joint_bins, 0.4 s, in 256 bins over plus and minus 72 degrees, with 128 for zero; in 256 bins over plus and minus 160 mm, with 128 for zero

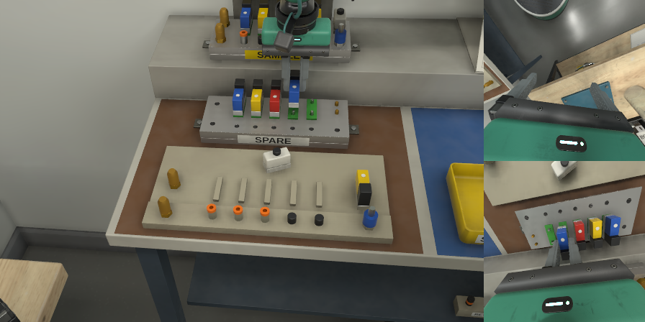R joints 86 49 -92 85 -92 85 -89, 662 -340 76, 0 0 -100, 82 58 0, 17. L joints 70 58 -51 117 -89 114 -124, 497 315 220, 0 0 -100, 0 100 0, 110. Torso joints 674. Base. Camera 226 255 636, 49 -50 -72, -75 -66 -5

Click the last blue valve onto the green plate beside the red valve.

128 128 128 128 128 128 128 1 128 128 128 128 128 128 128 255 128 128 128 128
